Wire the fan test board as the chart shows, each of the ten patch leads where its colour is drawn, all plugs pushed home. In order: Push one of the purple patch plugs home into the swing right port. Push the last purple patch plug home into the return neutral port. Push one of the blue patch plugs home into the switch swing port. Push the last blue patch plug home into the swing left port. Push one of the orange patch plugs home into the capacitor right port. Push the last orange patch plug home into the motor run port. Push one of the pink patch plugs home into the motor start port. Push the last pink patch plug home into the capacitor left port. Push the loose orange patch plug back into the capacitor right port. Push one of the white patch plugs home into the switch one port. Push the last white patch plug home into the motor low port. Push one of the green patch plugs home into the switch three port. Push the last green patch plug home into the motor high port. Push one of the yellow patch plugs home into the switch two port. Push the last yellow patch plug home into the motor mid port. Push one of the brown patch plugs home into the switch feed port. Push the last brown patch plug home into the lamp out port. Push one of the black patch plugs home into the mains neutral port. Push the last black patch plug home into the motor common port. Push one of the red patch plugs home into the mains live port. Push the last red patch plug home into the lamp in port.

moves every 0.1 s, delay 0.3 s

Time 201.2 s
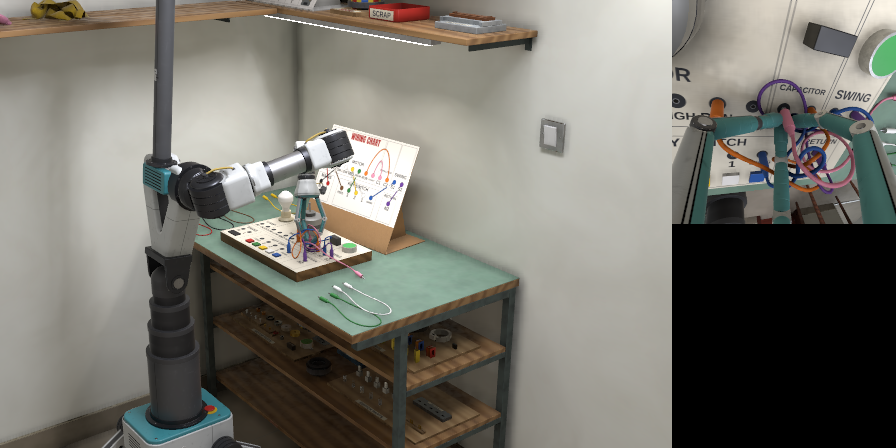C520 R474763940504594466534467412004t500492697i507511698m495499697e493668883

hold
hold
R499501500i484485492m519493492
R500499500502500500500t500507498i489488495m513497495
R501493497509500501500t500500501i498493499m501503500
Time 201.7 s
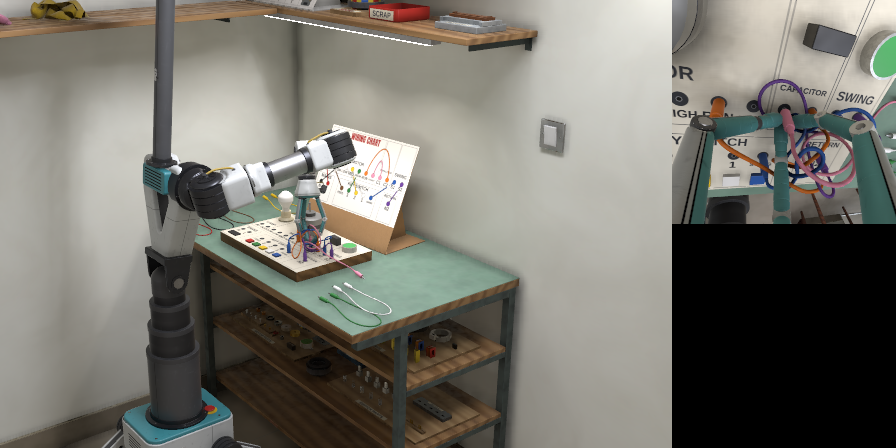C520 R474763940503595470534471411004t500492697i507511698m496498698e495668879

R503487495518500502500t500495502i504497501m493508502
R503482493524500502500t500495502i505497501m492510502
R503480493524500502500t500500501i501496500m501503501
R501485496516500501500t500506498i494494497m510496497
R500492499508500501500t500507498i492495498m512494497
R499499501t500506498i493496498m509495497
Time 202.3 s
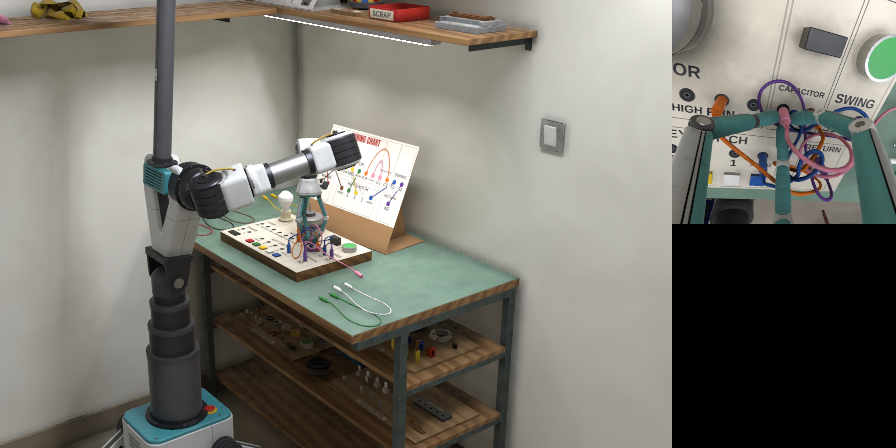C520 R475760939501599486534486407012t500487699i511508699m490505699e499666867

R499503501t500503499i496498499m504498499
R499507500t500504499i495497499m505498499
R499511499i495497498e501505502
R500514499t500505499i494496498m506497498e501504500
R500517499e501506502
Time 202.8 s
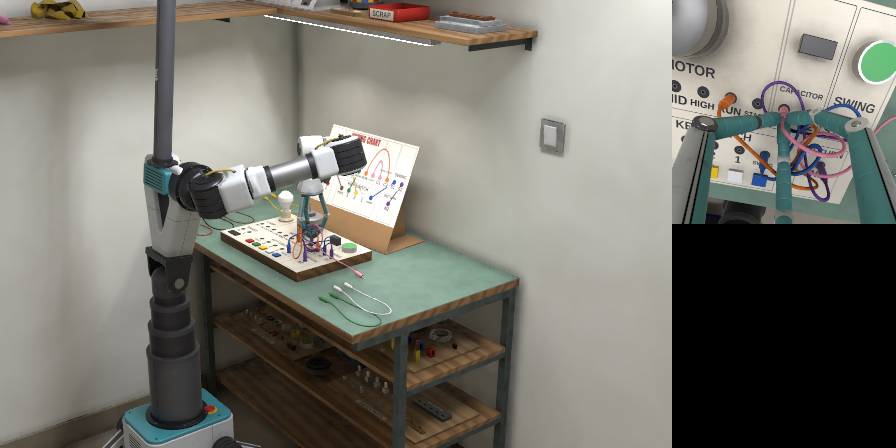C520 R475757939500600501534500406001t500491698i508504698m497501698e502666856

R500518499e502510502
R500519499
R500519500
hold
hold
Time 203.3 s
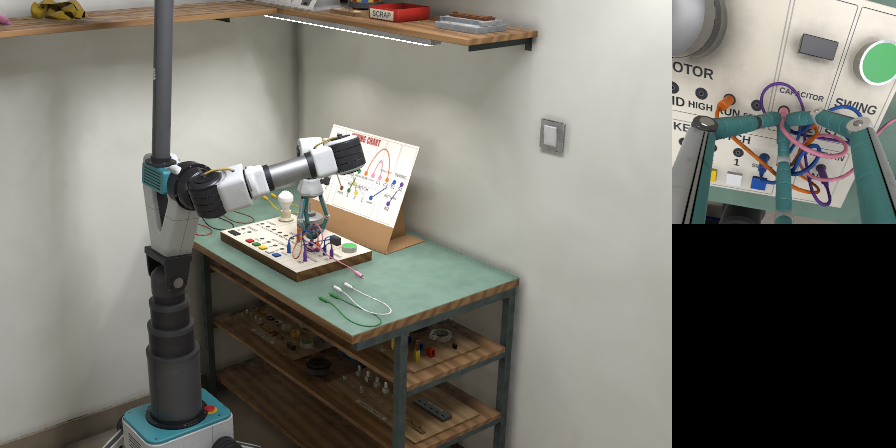C520 R475758939501600501534501406000t500491699i507504696m498500697e502666856

hold
hold
Rt500507498i497492498m508497498
Ri497493498m508498498
R503500501t500503498i501495499m503501499
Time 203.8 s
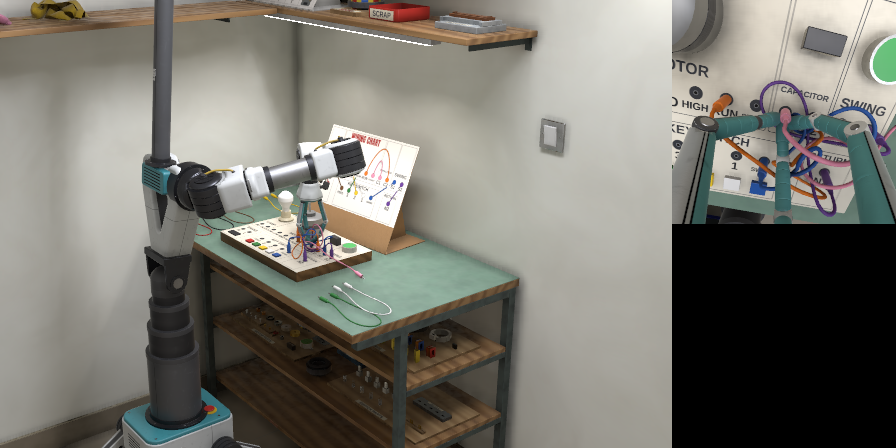C520 R475762939499600500535500406000t500491699i502507697m497499697e502668857

R504496501t500498500i507498501m495505501
R504490502t500495501i510500502m491508502
R504486502i511500502m491508502
R502486502t500498500i510499502m493506502
R500491501i507500502m495504502
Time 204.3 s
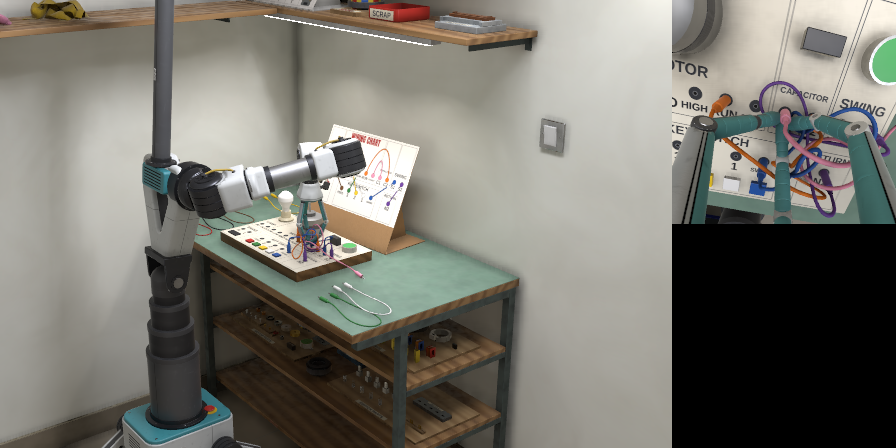C520 R475762939500600500535500406003t500489699i503508697m495500697e502668857

Ri505500501m496503501
R499500500t500501500i504500501
Ri501499500m500501500
Rt500505500i496498500m504498500
Rt500505500i495498500m505497500
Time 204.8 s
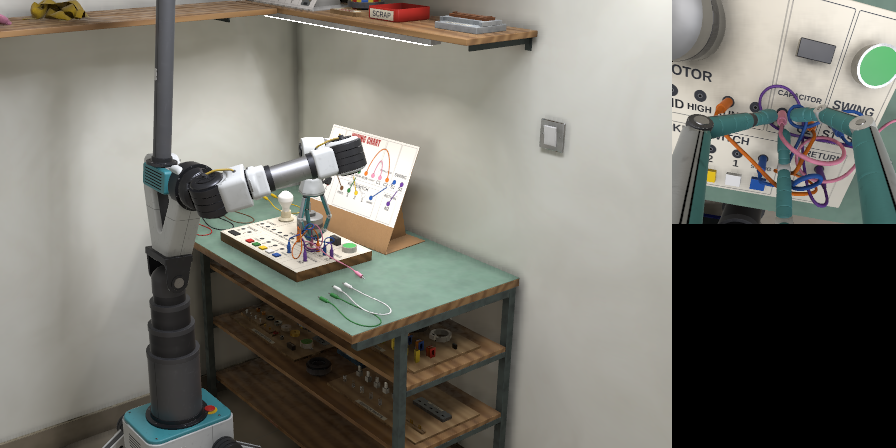C520 R476758940500600500534500406018t500485699i513507700m486508700e502666856

Rt500505500i495498500m505497500
Rt500499500i495497500m501499500
Ri494497499
Ri494497499m501500499
Rt500501500i493497499
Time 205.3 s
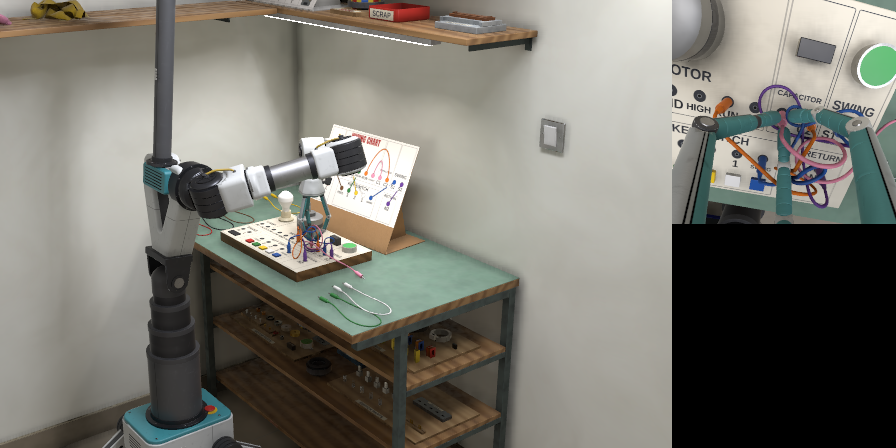C520 R476758940500600500534500406010t500490700i510506700m489506700e502666856

hold
Ri493498499
Ri493497499
Rt500502500i496499499m504499499
Rt500506498i492497496m508496497
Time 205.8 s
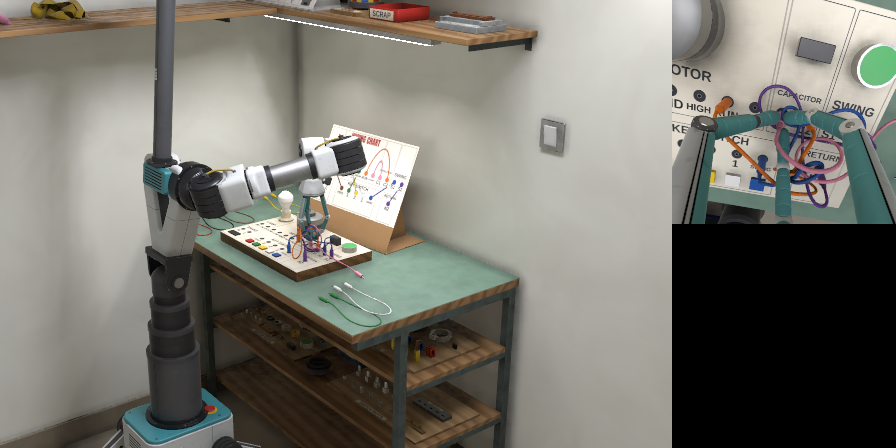C520 R476758940500600500534500406008t500489700i506502700m487506700e502666856

hold
hold
R499501500
R499504500
R499507500
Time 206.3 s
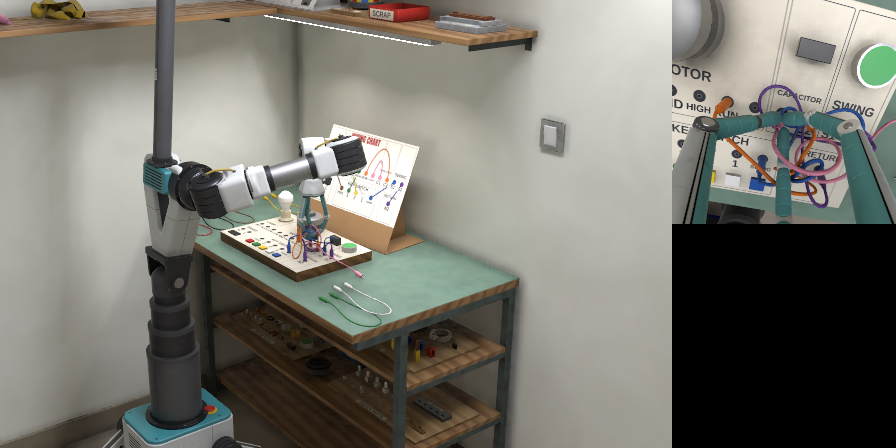C520 R477758940500600500534500406004t500491699i504502700m490505699e502666856

R499510500t500505499i492495497m506497499
R499514500i491495496m507496498
R499517500t500506498i490494496m508495498
R498514500t500507497i489493495m508494497
R497509500i488493495m508493497
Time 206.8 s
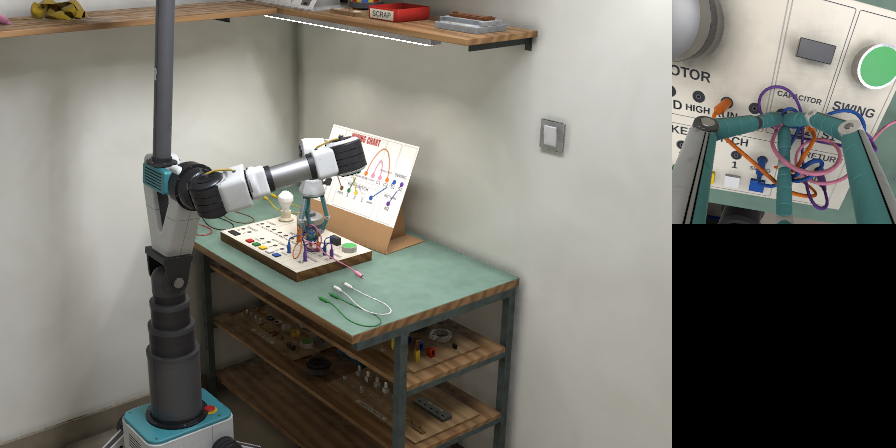C520 R477758940500600501534501406003t500491699i504502700m491506698e502667856

R497506500t500507498
R497505500
hold
hold
hold
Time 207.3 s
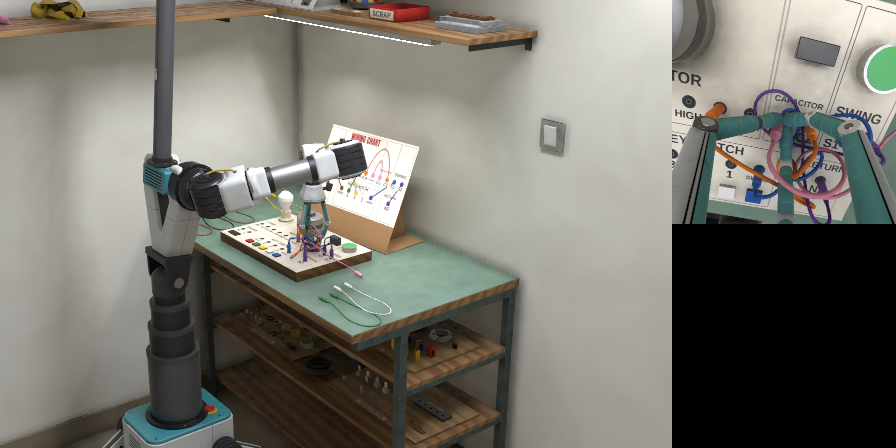C520 R477763940500600500534500406002t500492698i504502700m493507699e502669857

hold
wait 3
R499499500
hold
hold
hold
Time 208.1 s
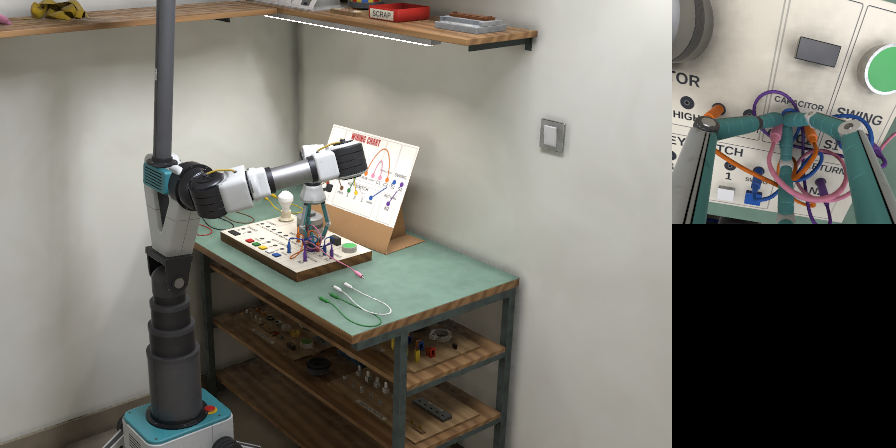C520 R477764940500600500534500406002t500492699i504502700m494507699e502669857

hold
R499499500
hold
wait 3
Rt500501499i496498497m502497498
Rt500494500i507504499m494501500
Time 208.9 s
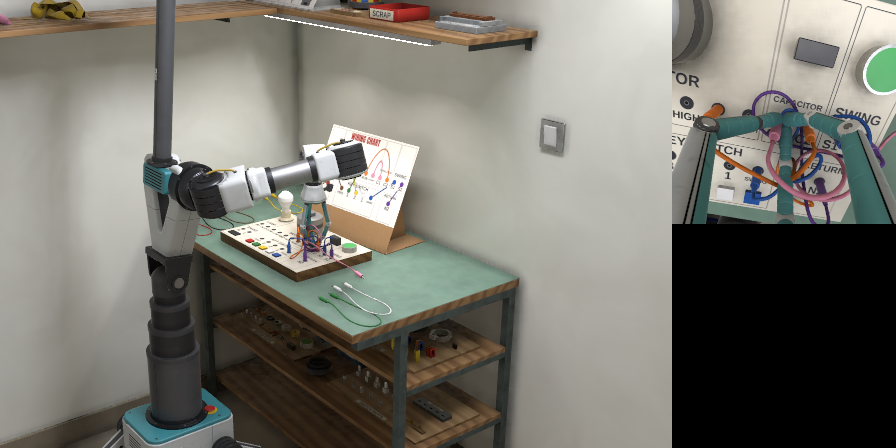C520 R478763940500600500534500406001t500492699i504502700m493506699e502669857

Rt500489501i513508500m490503501
Rt500489501i513508501m490504502
Rt500495501i510505501m491504502
Rt500499500i507503501m492503501
Ri506502501m492502501
R497499500
R491500500
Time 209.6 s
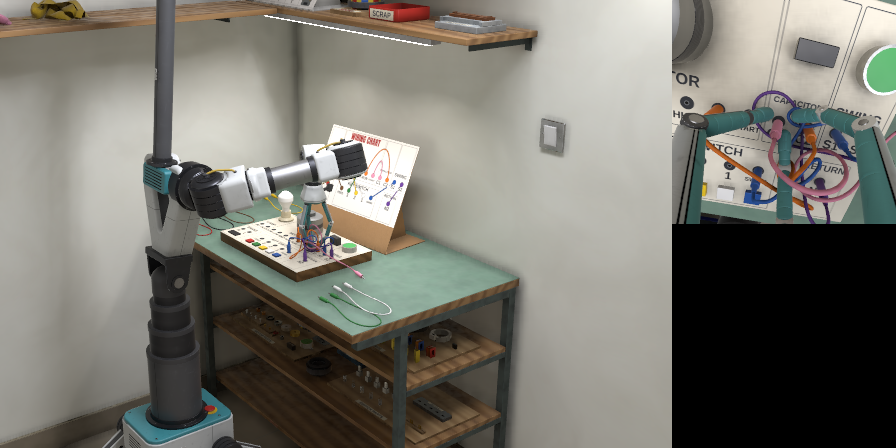C520 R478763940500600500534500406023t500480700i514509699m486509699e502669857

R487500500499500500500
R489497500i504500501
R493494500
R497491500i504500501
R498491500
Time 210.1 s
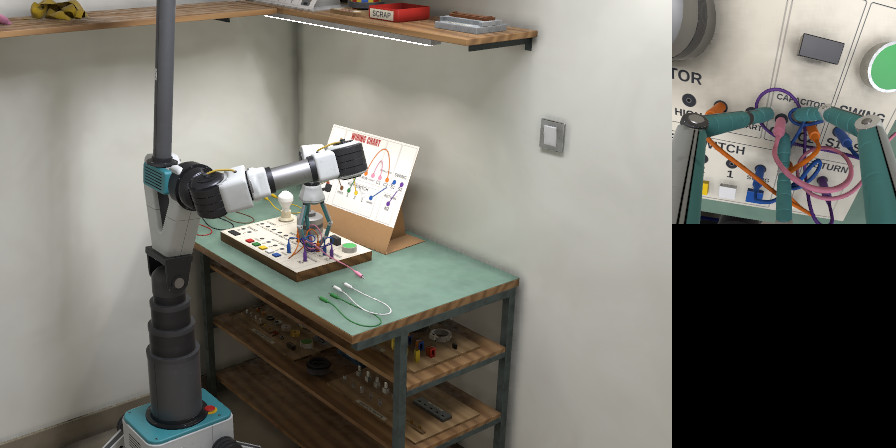C520 R476764940500600500534500406026t500480700i516510699m483510699e502669858

Ri500501500
Ri498500499m499501500
Ri497499499
Rt500504500i496498500m503499500
Rt500505500i496498500m505498500
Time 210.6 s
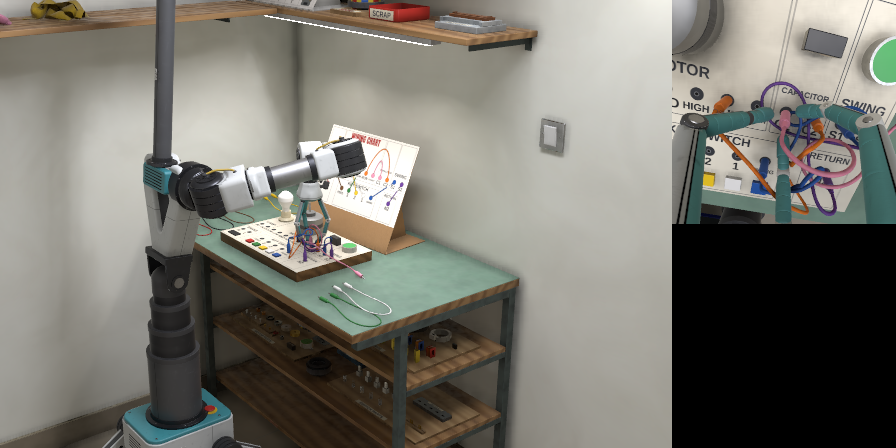C520 R474761939500600499535499406030t500480700i520510700m480510700e502668858

Rt500505500i496498500m505498500
Rt500505500i495498500m505497500
Rt500505500i496498500m505497500
Rt500505500i496498500m505497500
Rt500501500i500499500m505497500
Rm505497500
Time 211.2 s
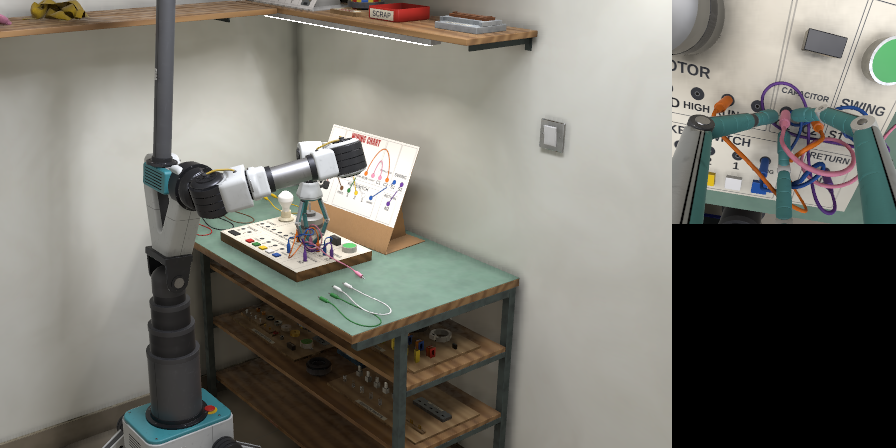C520 R474761939500600499535499406017t500487700i513508699m486508700e502668858

Rm505497500
Rm502500500
Rt500507498i492495497m508496497
Rt500513495i484491493m515492492
Rt500518493i477487490m522488489
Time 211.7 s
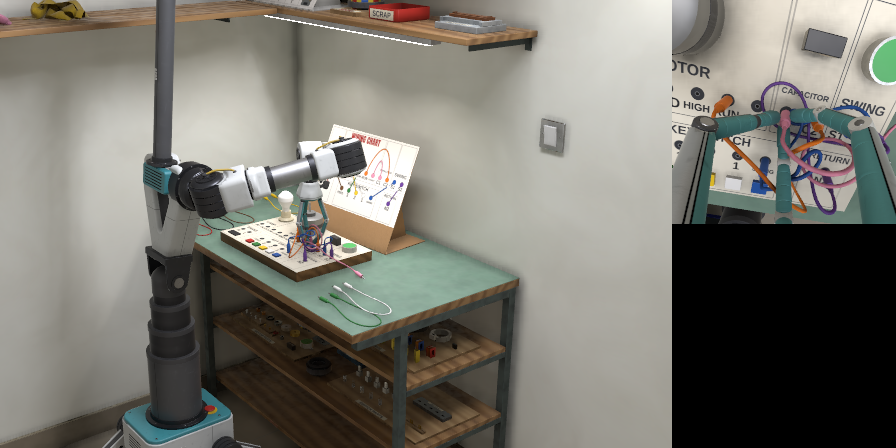C520 R474761939500600499534499406010t500489700i512507700m493504700e502668858

hold
Rm520489490
hold
hold
Rt500515494i479487491m519490491
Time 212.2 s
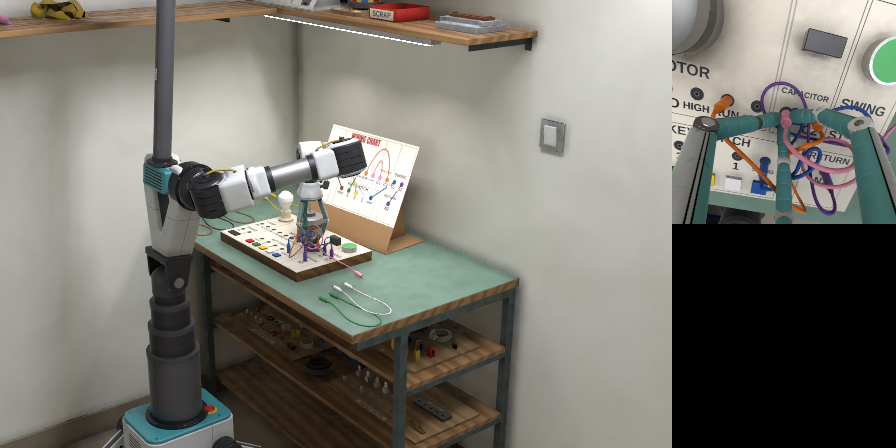C520 R474761939500600499534499406005t500492699i511507699m495502699e502668858

Rt500509496i485491494m511494494
Rt500500499i495497498m500501498
Rt500495501i500499500m493504501
Rt500495501i501500500m493504501
Rt500496501m494504501
R498498500t500499500m495503501
R499495500
R499493500t500504500i496498500m502499500
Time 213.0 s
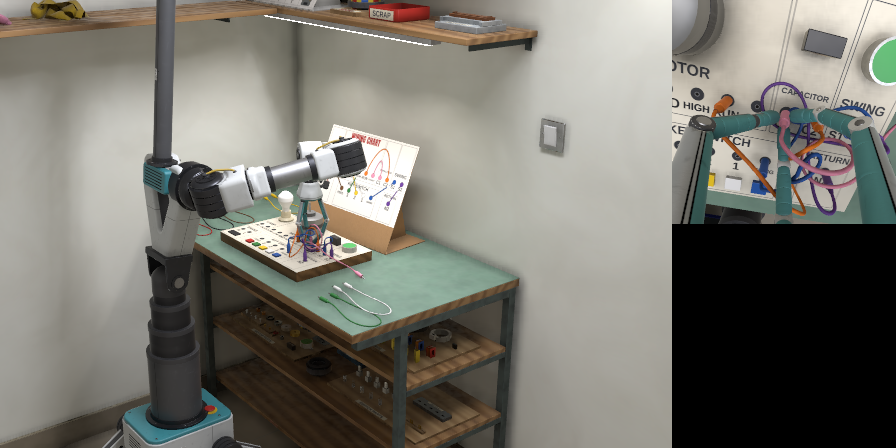C520 R474761940500600499535499406014t500486699i512507700m489506699e502668858

R499493500t500505500m504498500
R499496500t500505500i495497500m505497500
Rt500499500i500500499m504498500
Rt500499500m505497500
Rt500506498i493495497m505497498
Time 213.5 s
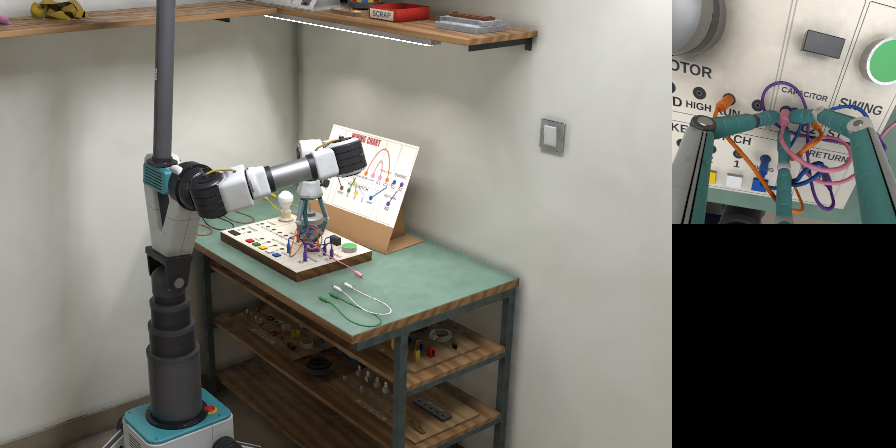C520 R475760940500600499535499406012t500488700i511507700m489506699e502667858

Rt500512496i485491495m511494495
Rt500514495i482489493m514492493
hold
Rm513493494
hold
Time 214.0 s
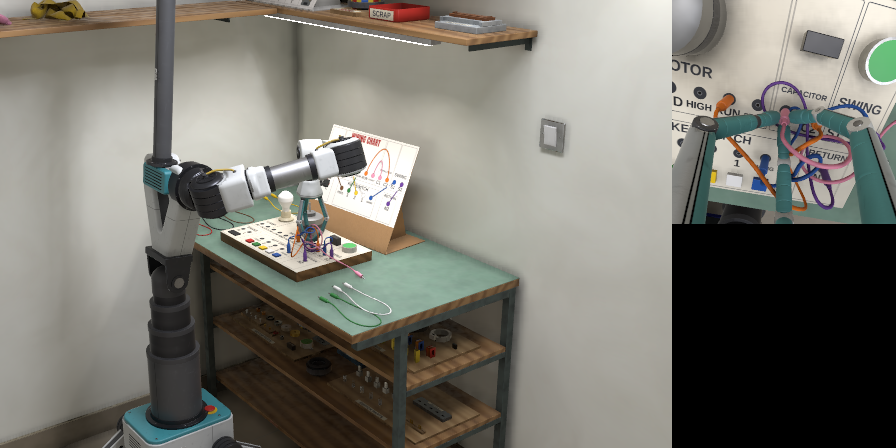C520 R475759940500600499534499406007t500490700i510506700m493504699e502667858

hold
R498497500
R498495500
R499493502
R499492504t500513495i483489493m514492493
R499494507t500515494i481488491m516491492
R499497510t500512496i484489493m513493494
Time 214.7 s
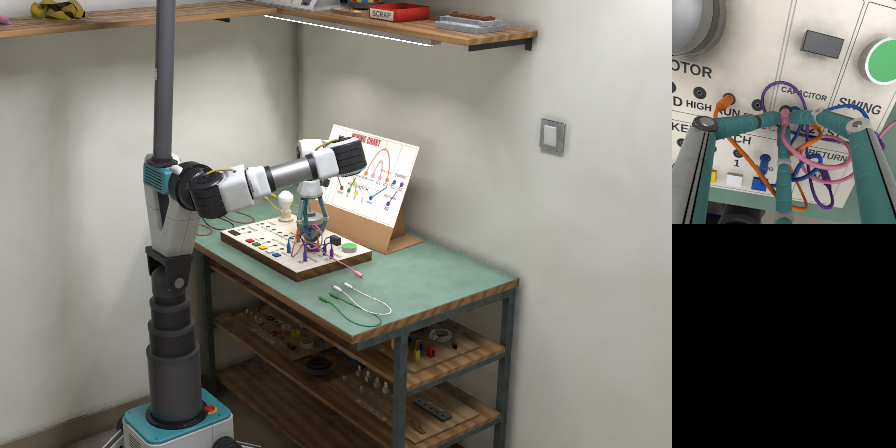C520 R475759940500600499534499406006t500490699i509507700m494503699e502667857

R500499512
R500499513
R500499511t500512496
R499499509
hold
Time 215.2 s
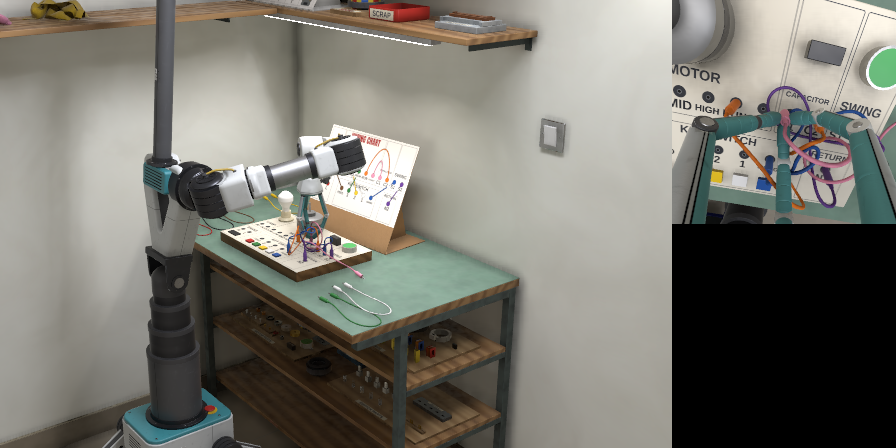C520 R475757942500600499535499406006t500491699i509508700m494503699e501667860

hold
R499499501
hold
hold
hold
hold
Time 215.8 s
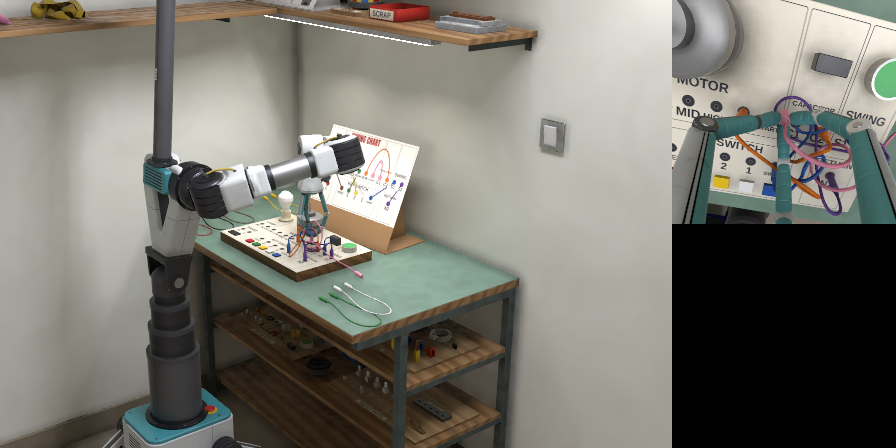C520 R475757946500600499534499406006t500491699i509508700m494503699e501667863

hold
R498500500t500511496i486490494m511494495
R498501500t500510497i487490495m510495496
Rt500509497i488490495
R499501500i488491495m509495496
Rm510495496
hold
Rt500510496i487490494m511494495
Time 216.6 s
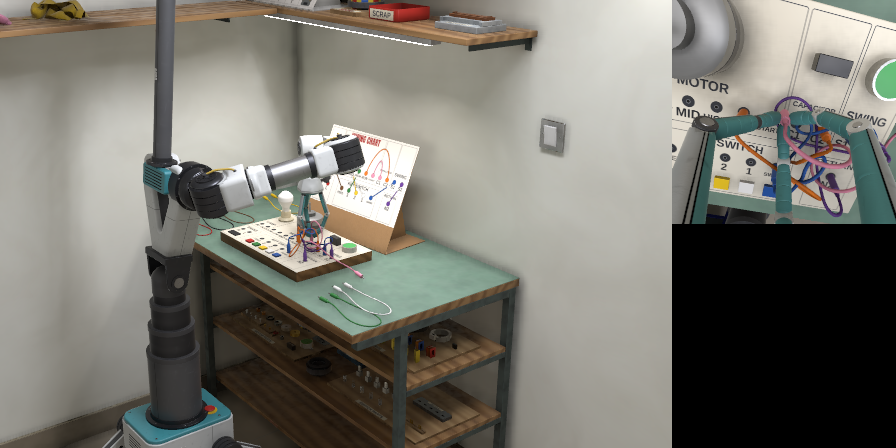C520 R475758946500600499534500406006t500490699i509508700m494503699e501667863

Rt500511496i485489494m512493495
Ri486489494m511494495
R499500501497502500500t500509498i489491496m509496497
R499501502494503502500t500507498i490492496m507497497
R500501503490505503500t500506499i492493497m506497498
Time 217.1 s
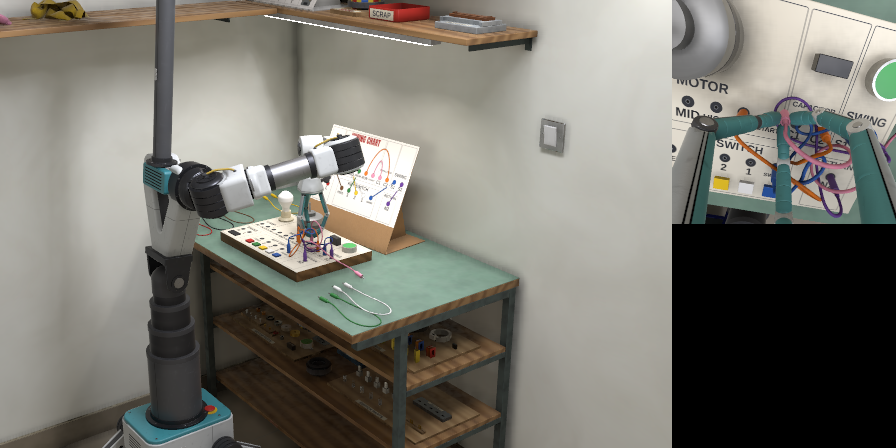C520 R475758946500600499535500406006t500491699i509508700m494503699e501667863

R500502504486507505500m505497498
R501502505484509505500t500505498i493493497m505498498
R500503505483509505500t500505498m504498498
R500504505482509505500i494494498
R500504504482508504500t500504499
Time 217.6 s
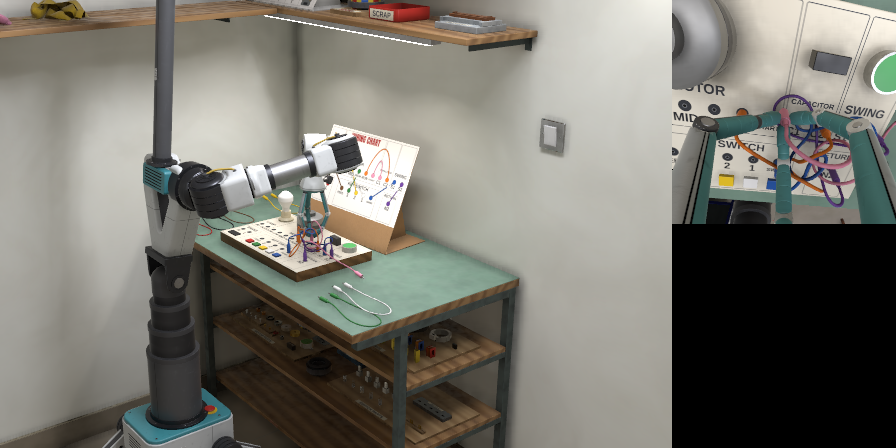C520 R475758946495599488529489405007t500490699i509508700m493503699e499668869

R500504504482508504500m504498499
R500504504483508503500
R500504503485507503500
R500503502488505502500
R499502501493503501500
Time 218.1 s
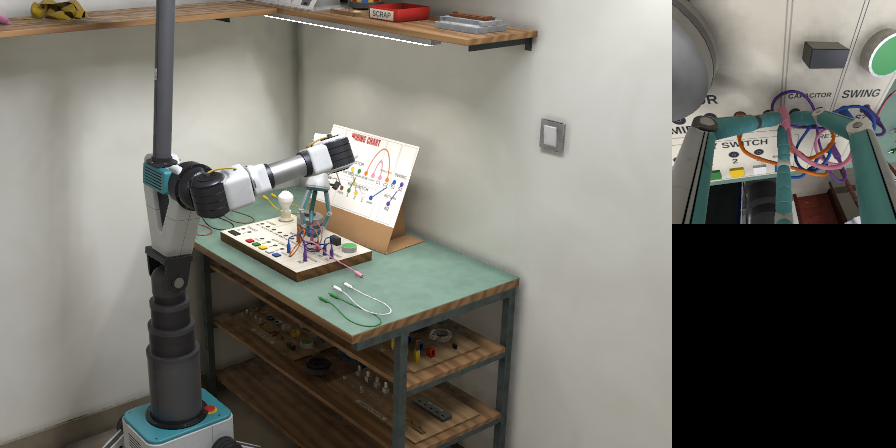C520 R475758947486592464518467407008t500491699i509508700m492504699e494673884

hold
hold
hold
R498500498500500499500t500507498i489490495m509495496
R498498498502500498500t500513496i482486492m516492493
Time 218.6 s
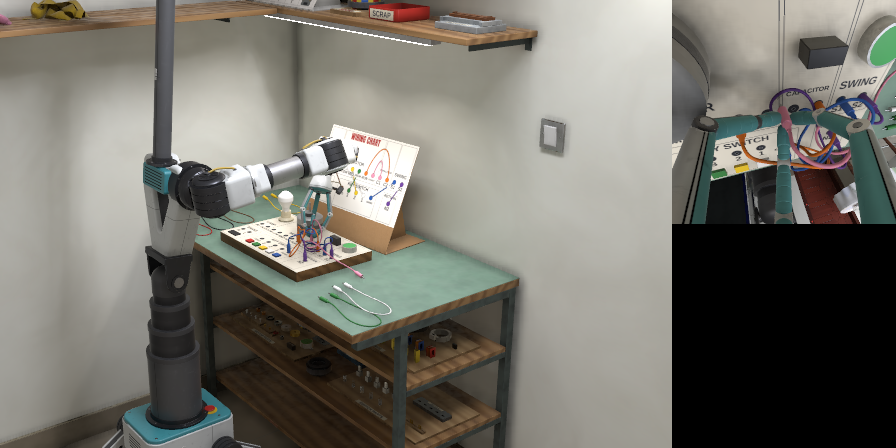C520 R475759947481587454514455411008t500491699i509509700m493504699e489677893

R496498496506500496500t500516494i478483489m520489491
R495497494510500494500t500516494m519490491e510483478
R494498493511500493500
R495498494509500494500t500511497i484487493m512494495
R496498497506500496500
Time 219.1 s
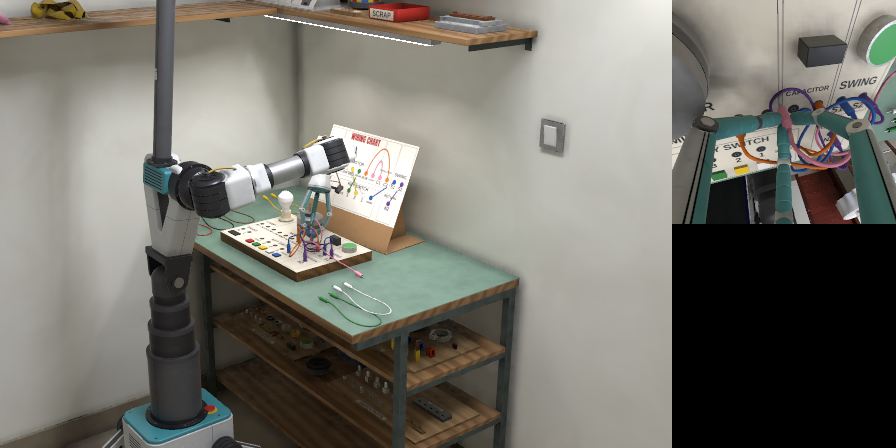C520 R475759947484589457512459410005t500491698i509508700m494503699e490676891

Ri484486492m512495495
R498499500i484488493m513493495
hold
hold
hold
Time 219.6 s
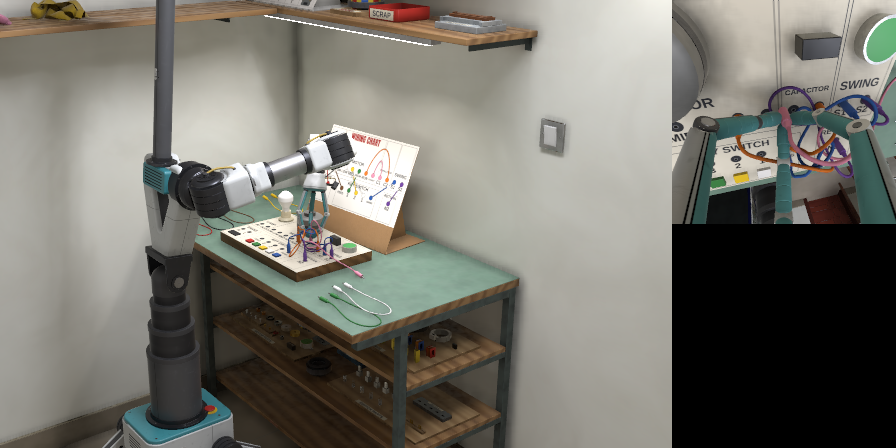C520 R474759946490594467510468406006t500491699i509508700m494503699e494670883

R499499498
R499499496
R499499494
R499499492
R500498492
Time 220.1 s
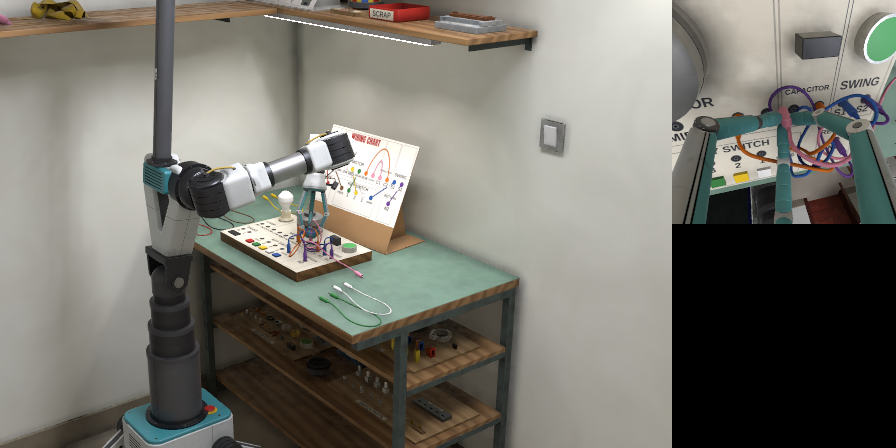C520 R474759945490594467510468406006t500491699i509509700m494503699e494670883

R500498492
R500499493
R500499494
R500499496
hold
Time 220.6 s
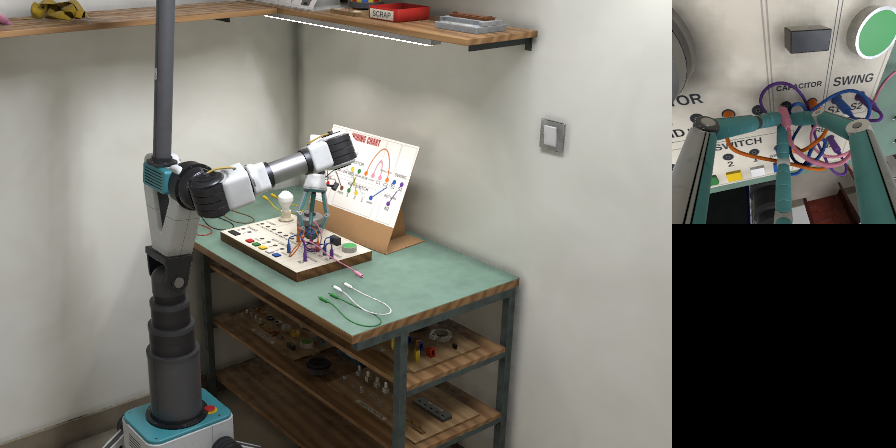C520 R475758942490594467510468406006t500491699i509508700m494503699e495669880

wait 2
R498499502
R498499505
R499499508
R502499510
R506499510
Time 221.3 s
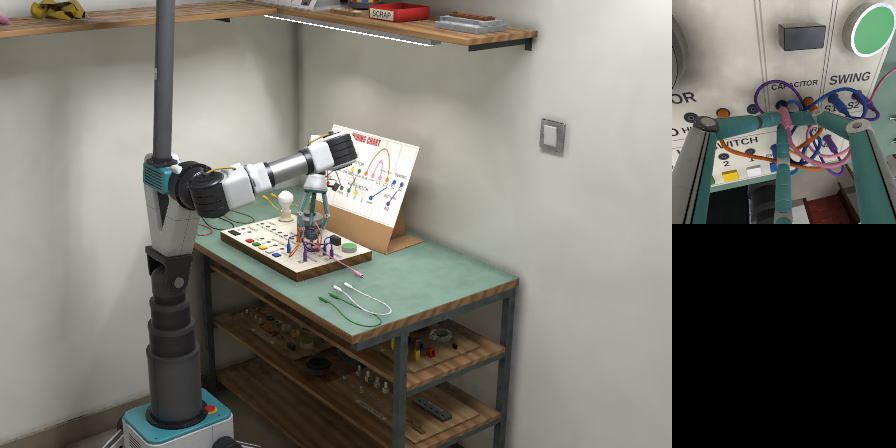C520 R475758941490594467510468406006t500491699i509508700m494503699e496669879

R509499509
R509498508
R508498506
R505499504
R502499502
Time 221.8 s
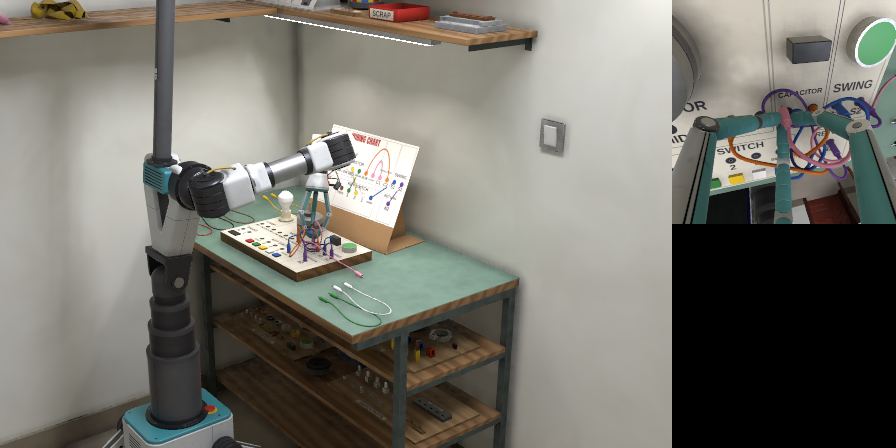C520 R477758945490594467510468406006t500491699i509508700m494503699e494670882

hold
hold
R498499500500503502500
R497499500500507504500
R497499500501511507500
R496499499501514508500
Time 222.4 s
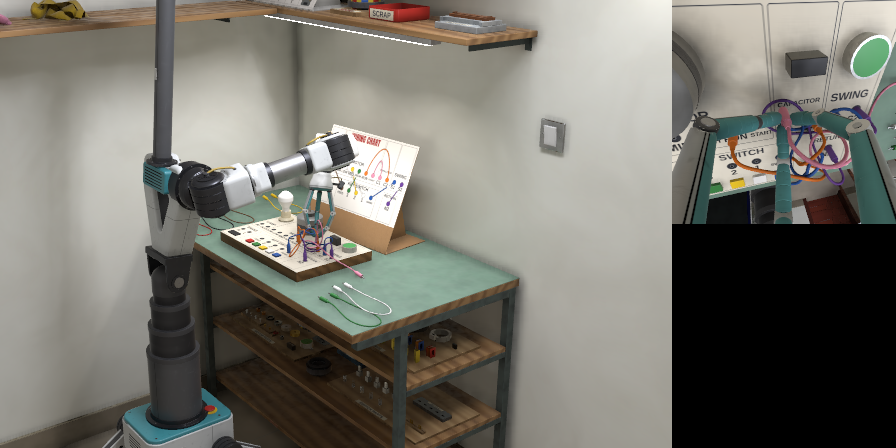C520 R479758946490594467510468406006t500491699i509508700m494503699e494671883

R495499496501515509500
R495500494500514509500
R495500493500512507500
R495500494500509506500
R496499496500506503500
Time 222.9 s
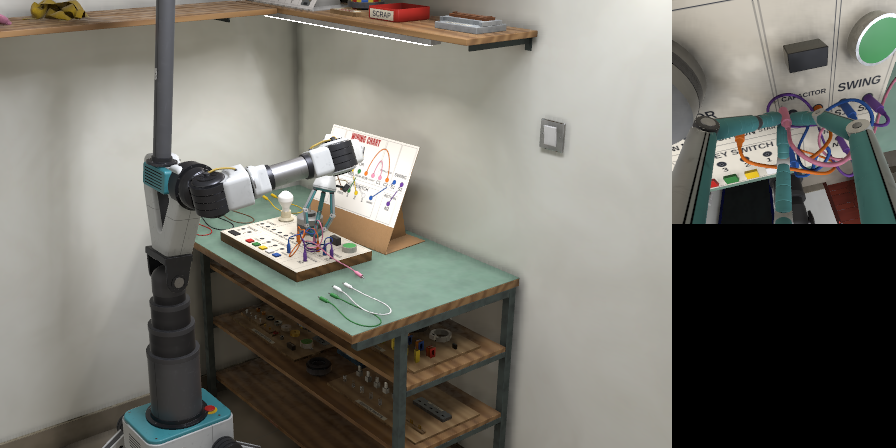C520 R477758946476592470498469405006t500491699i509508700m494503699e496674880

hold
hold
hold
R499499499
R499500498
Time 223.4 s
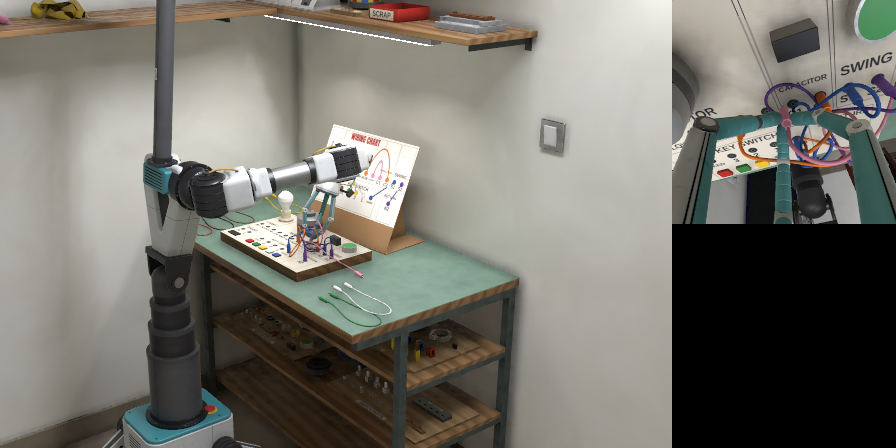C520 R475758944466590474489468406006t500491699i509508700m494503699e499677875

R500500496
R500500495
R501499494
R502499494
R502499494
R502499495
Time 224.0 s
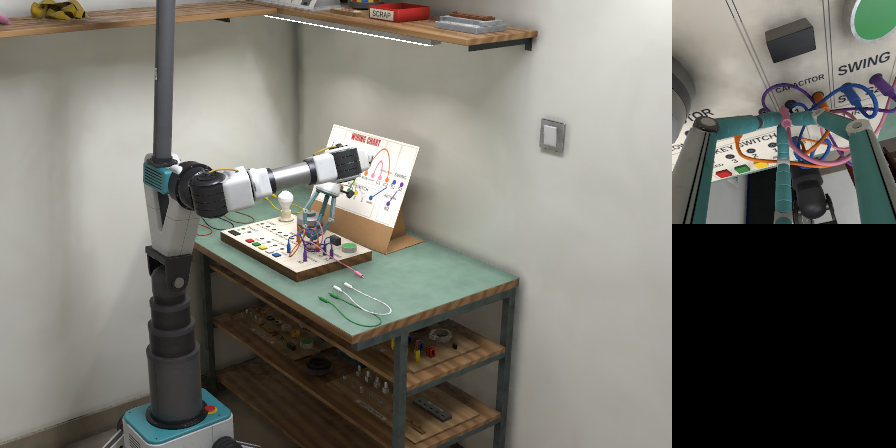C520 R476759943466590474488468406006t500491699i509508700m494503699e499677874

R501500496
R499501498
R498502500
R498502500
hold
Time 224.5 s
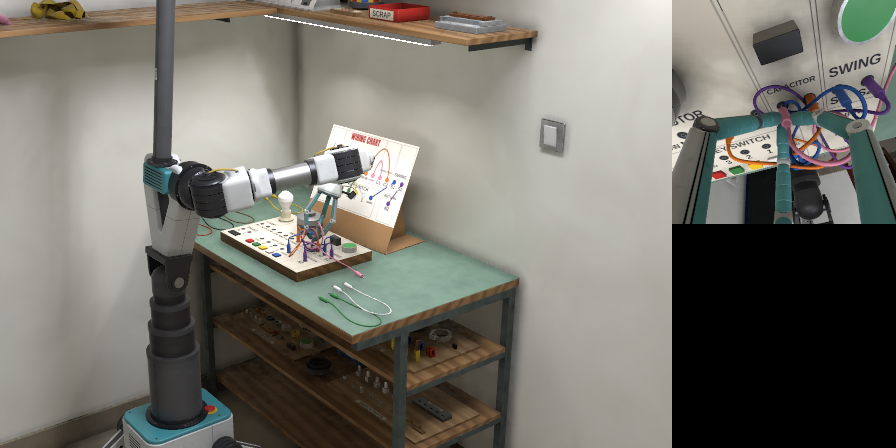C520 R477759941466590474489468406006t500491699i509508700m494503699e500677872

Rt500513495i482486492m515492493
Rt500515494i480485490m517491491
R498501500t500516493i479484489m519490490
Rt500516494m519490491
R498500500i479483489
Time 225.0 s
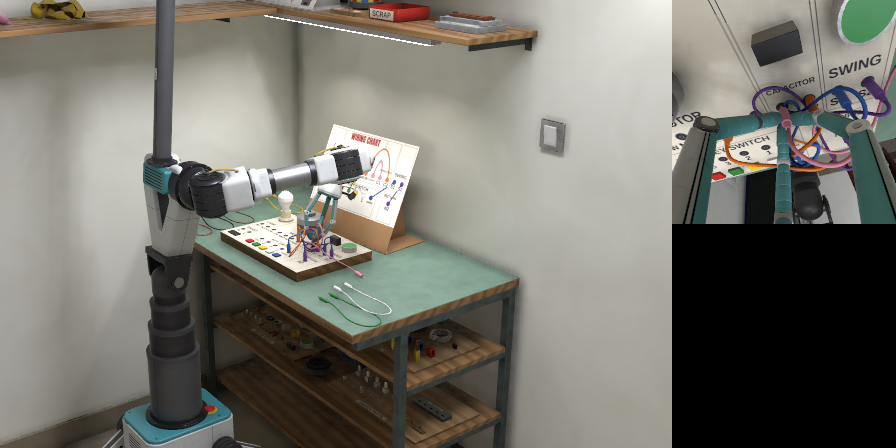C520 R477759941466590474489468406006t500491699i508509700m494503699e500677872

R498497500
R497494501499500498500
R495490503498501493500t500513495i483483491m516494493
R492486504497502488500t500511496i487485493m513496495
R491484504496503485500e491475512
